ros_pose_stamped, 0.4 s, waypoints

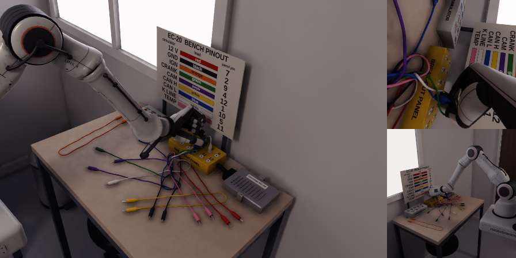R 828 -152 79, 62 -60 -50, 70 72 0, 0, tips 23 55 155, 26 76 157, 9 64 90, -15 61 80, -31 59 73. Base. Camera 54 -709 778, 64 52 -57, 66 -75 6
pose: {position: {x: 0.8282, y: -0.1520, z: 0.0788}, orientation: {x: 0.326, y: 0.803, z: -0.187, w: 0.463}}
gripper: {position: 0.0000}
thumb: {thumb_x: 0.0228, thumb_y: 0.0554, thumb_z: 0.1550}
index: {index_x: 0.0262, index_y: 0.0763, index_z: 0.1570}
middle: {middle_x: 0.0095, middle_y: 0.0638, middle_z: 0.0901}
ring: {ring_x: -0.0147, ring_y: 0.0612, ring_z: 0.0802}
little: {little_x: -0.0315, little_y: 0.0592, little_z: 0.0727}
base: {forward: 0.0000, left: 0.0000, turn_left: 0.000}

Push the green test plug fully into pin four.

pose: {position: {x: 0.8260, y: -0.1505, z: 0.0825}, orientation: {x: 0.325, y: 0.803, z: -0.188, w: 0.463}}
gripper: {position: 0.0066}
thumb: {thumb_x: 0.0243, thumb_y: 0.0462, thumb_z: 0.1547}
index: {index_x: 0.0252, index_y: 0.0875, index_z: 0.1566}
middle: {middle_x: 0.0092, middle_y: 0.0626, middle_z: 0.0994}
ring: {ring_x: -0.0146, ring_y: 0.0572, ring_z: 0.0921}
little: {little_x: -0.0302, little_y: 0.0558, little_z: 0.0838}
base: {forward: -0.0001, left: 0.0000, turn_left: 0.000}
